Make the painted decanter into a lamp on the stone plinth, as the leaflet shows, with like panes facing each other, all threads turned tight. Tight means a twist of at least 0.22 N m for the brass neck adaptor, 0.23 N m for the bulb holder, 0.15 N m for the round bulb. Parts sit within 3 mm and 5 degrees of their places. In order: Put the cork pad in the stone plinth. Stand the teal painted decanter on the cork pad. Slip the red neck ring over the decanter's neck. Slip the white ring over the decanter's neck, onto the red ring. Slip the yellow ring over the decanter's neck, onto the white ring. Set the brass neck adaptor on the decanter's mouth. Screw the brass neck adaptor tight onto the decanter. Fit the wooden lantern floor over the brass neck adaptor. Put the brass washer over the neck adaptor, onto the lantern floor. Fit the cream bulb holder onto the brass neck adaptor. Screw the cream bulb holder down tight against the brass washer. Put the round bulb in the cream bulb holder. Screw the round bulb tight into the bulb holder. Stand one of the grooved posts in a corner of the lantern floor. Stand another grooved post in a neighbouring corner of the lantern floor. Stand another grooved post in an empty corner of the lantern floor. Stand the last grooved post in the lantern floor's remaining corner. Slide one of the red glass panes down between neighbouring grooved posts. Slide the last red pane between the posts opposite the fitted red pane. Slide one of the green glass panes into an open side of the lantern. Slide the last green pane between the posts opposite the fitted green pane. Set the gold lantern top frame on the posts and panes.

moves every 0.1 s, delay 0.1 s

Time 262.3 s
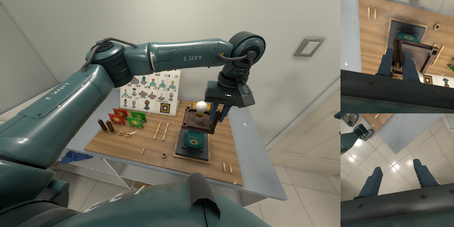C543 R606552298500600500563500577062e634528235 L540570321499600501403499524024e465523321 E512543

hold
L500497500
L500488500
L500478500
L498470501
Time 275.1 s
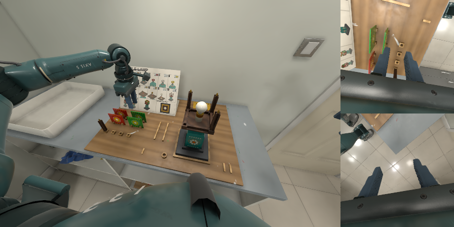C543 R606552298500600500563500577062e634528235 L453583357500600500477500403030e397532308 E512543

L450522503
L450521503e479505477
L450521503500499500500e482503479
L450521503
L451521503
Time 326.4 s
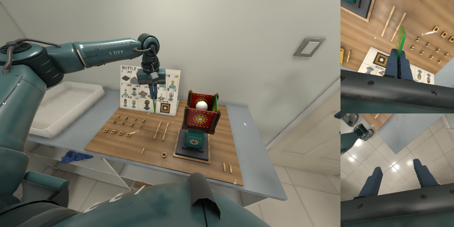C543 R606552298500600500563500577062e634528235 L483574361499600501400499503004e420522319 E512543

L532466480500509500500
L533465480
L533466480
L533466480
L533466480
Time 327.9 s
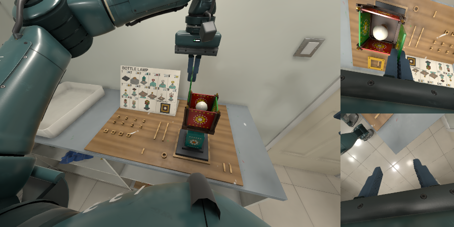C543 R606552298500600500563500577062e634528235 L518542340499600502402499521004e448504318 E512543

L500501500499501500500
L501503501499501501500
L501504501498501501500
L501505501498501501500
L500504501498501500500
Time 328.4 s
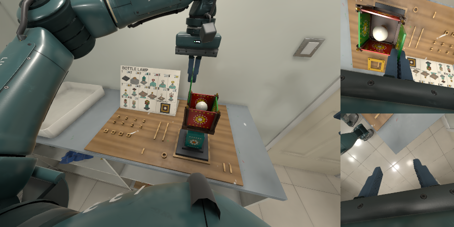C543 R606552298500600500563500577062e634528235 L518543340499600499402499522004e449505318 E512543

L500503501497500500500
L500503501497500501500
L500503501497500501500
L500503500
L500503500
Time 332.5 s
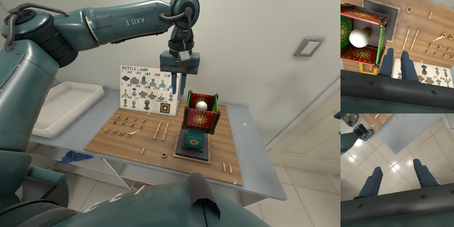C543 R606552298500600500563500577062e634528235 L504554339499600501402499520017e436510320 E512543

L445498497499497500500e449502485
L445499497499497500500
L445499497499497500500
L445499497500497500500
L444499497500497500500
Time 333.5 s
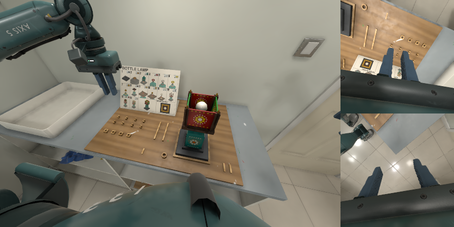C543 R606552298500600500563500577062e634528235 L446553336500600500400500508017e388520297 E512543

L460499498500498500500
L473499499500498501500
L487500499
L496500500
hold
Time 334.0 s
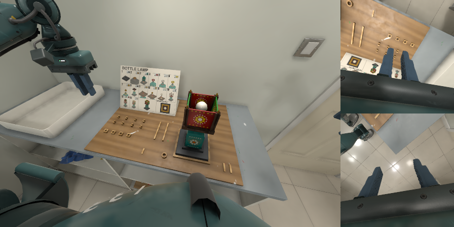C543 R606552298500600500563500577062e634528234 L430552335500600500400500505017e379525287 E512543

hold
hold
B500499506
B499497516
B498495527
B496492537
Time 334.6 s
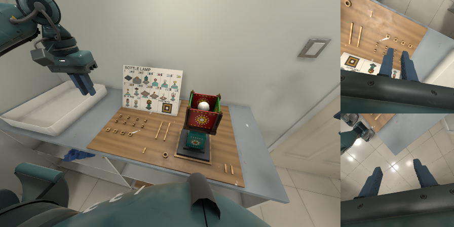C543 R606552298500600500563500577062e634528233 L430552335500600500400500505017e380525288 E512543

B496490547
B496489557
B495487564
B494486571
B494485575
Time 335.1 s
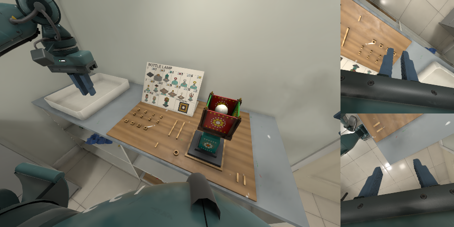C543 R606552298500600500563500577062e633528231 L430552335500600500400500505017e381525290 E512543

B495484578
B495484580
B494484580
B494484578
B495485574
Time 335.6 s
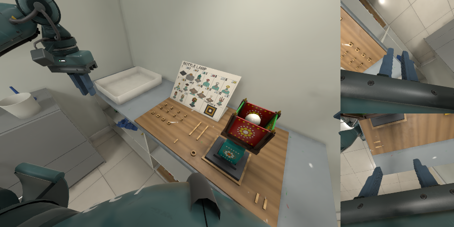C543 R606552298500600500563500577062e633528231 L430552335500600500400500505017e381525291 E512543

B495486570
B495488563
B496489555
B497491546
B497493536
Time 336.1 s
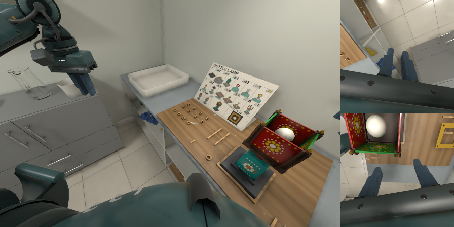C543 R606552298500600500563500577062e634528233 L430552335500600500400500505017e380525289 E512543

B498495525
B499497514
hold
hold
hold
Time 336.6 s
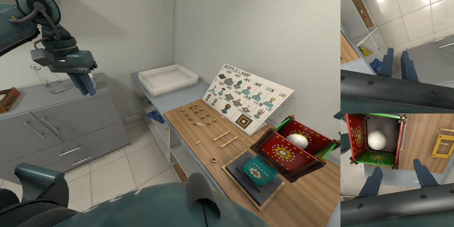C543 R606552298500600500563500577062e634528235 L430552335500600500400500505017e379525287 E512543

hold
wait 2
R500504500e500504500 L500504500e500504500
R500511500e500511500 L500511500e500511500
R500519500e500518500 L500519500e500518500
R500525500e500522499 L500525500e499522499
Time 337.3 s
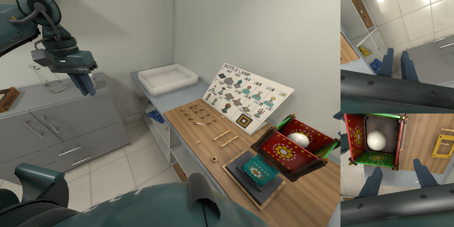C543 R606552298500600500563500577062e634528234 L430553335500600500400500505017e379525287 E512543

R500526500e500523499 L500526500e499523499
R500523500e500522499 L500523500e500523500
R500522500e500522500 L500522500e500523500
R500531501e500525499 L500522501e500523500
R501540503e501528497 L502522502e500523500
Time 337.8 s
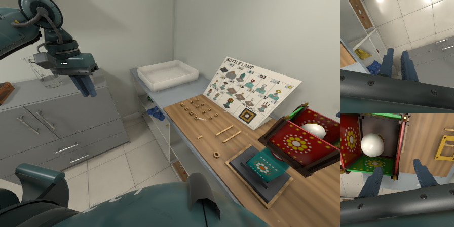C542 R607548298499600499563501577062e634528237 L430554335500600500400500505017e380527287 E512543

R503502503501500500500 L503499502
hold
hold
hold
hold
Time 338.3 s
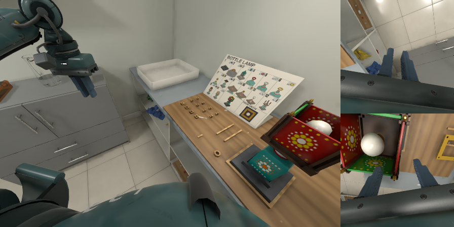C543 R607547297498600497563503578062e633527236 L430554335500600500400500505017e379526286 E512543

hold
hold
hold
E497500
E479500
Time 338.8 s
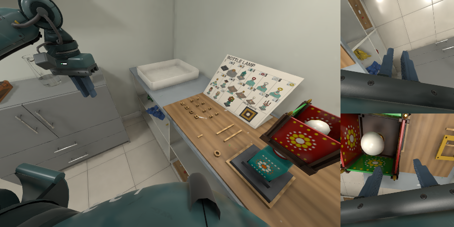C543 R607547297498600498563502578062e633527236 L430554335500600500400500505017e379526286 E512543

E451500
E424500
E413500
E426500
hold
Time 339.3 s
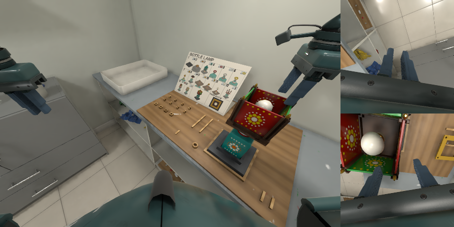C543 R582547326499600498537502593062e626527276 L402554309500600500403500475017e368526247 E494543

L500500501
hold
hold
hold
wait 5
R500496501e500490497
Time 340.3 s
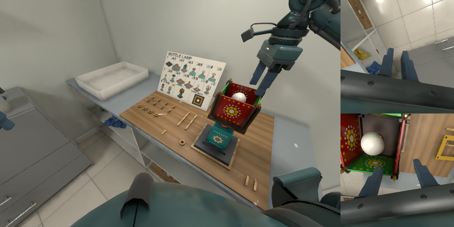C543 R571547335499600498526502596062e620527289 L394554298500600500406500465017e367526233 E488543

R500488501e499482496
R500482500e498482497
R499480499e498483497
R500482500e497482497
R500484500e497484497
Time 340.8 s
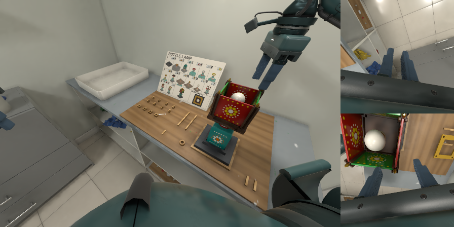C543 R571541335499600498526502596062e619520288 L394554298500600500406500465017e367526233 E488543

R500491500e498491498
hold
hold
hold
R503503509499502500475
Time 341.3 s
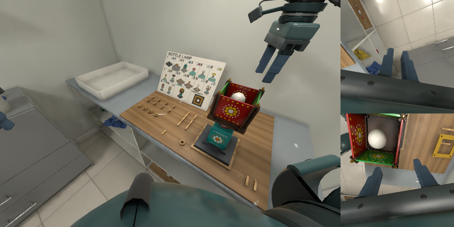C543 R571537335499600498526502596062e618515287 L394554298500600500406500465017e367526233 E488543

R507506520499503501500
R511513531499505501500
R513520536499507500500
R513529537498506500500
R513535535499505500500
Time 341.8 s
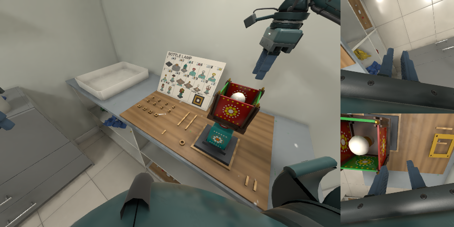C543 R575542346498600496533504594037e616516291 L394554298500600500406500465017e367526233 E488543

R514539531500505500500
R515542527500505501500
R517543524499505501500e497509507
R520543521499505500500
R524542519500505500500
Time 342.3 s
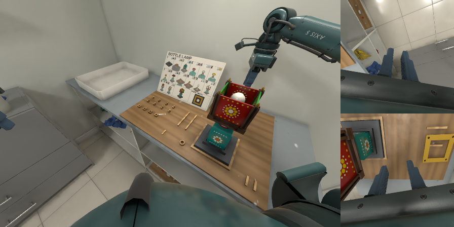C543 R582563362497600494542507591037e613521297 L394554298500600500406500465017e367526233 E488543

R526542516500505501500
R527541515499505501500
R527541515499505500500
R527541515499505500500
R526541515500505500500
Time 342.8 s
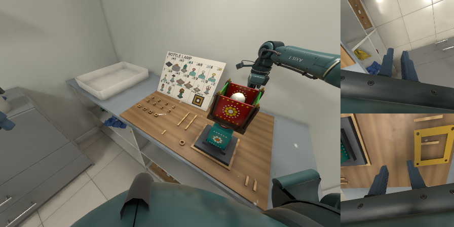C543 R596585371495600492550510586037e611528301 L394554298500600500406500465017e367526233 E488543

R526540514500505500500
R523536513500504501500
R518528511500503501500
R513519507500503500500
R506510504
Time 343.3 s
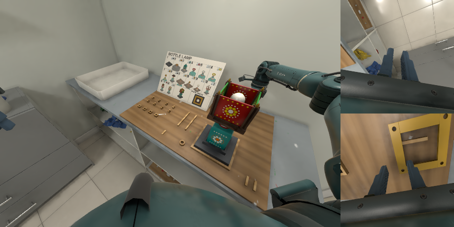C543 R609605378493599491557512582037e603538309 L394554298500600500406500465017e367526233 E488543

R502503502
hold
hold
R496500501
R492499503499499500500
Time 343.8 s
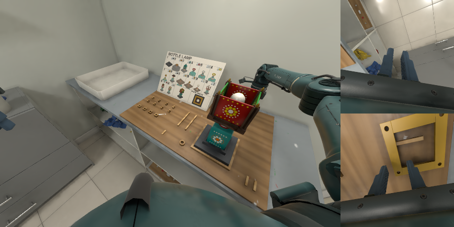C543 R610607379493599491558511581037e600540311 L394554298500600500406500465017e367526233 E488543

R490499504
R491500504499500499500
R495500502
hold
hold
